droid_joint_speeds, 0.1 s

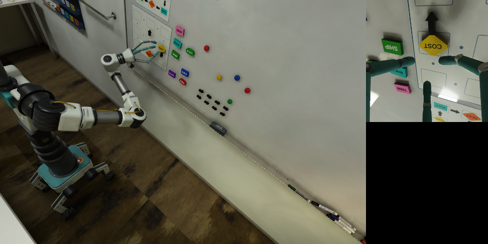R joints 69 28 -72 108 -36 -95 20, 745 -152 1158, 89 -39 21, 24 82 52, 49, tips 0 -31 199, 27 15 199, -27 16 200. Torso joints 254. Base. Camera -44 -821 1819, 56 24 -79, 60 -78 19

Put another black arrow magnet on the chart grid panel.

[-0.19, 0.20, 0.16, 0.06, -0.07, 0.09, 0.58, 0.74, 0.000, 0.020, 0.000, -0.022, -0.009, 0.000, 0.034, -0.022, -0.008, 0.000, 0.000, 0.000, 0.00]
